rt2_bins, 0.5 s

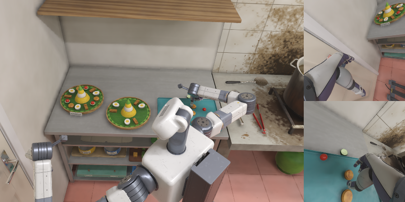R 362 -617 55, 0 0 -100, 26 -97 0, 33, tips 15 14 125, 15 80 126, 7 44 74, -10 40 66, -21 39 60. L 491 386 245, 0 0 -100, -100 0 0, 96, tips 15 12 123, 21 -106 124, 4 -106 125, -13 -107 122, -28 -104 102. Base. Camera -299 550 1268, 49 -54 -68, -72 -70 4

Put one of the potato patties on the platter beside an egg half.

0 127 127 119 128 128 128 167 128 128 128 128 128 128 128 128 128 128 128 128 128 128 128 128 128 128 128 128 128 0 128 128 128 128 128 128 128 128 128 128 128 128 128 128 128 128 128 128
